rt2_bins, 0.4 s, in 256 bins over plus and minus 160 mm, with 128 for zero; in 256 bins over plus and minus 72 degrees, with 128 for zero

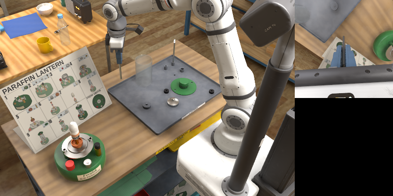R 544 172 311, -1 -1 -100, -76 66 0, 7. Base. Camera -320 721 1074, 56 -45 -69, -63 -78 0

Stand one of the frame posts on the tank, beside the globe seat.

0 104 201 142 128 128 128 255 128 128 128
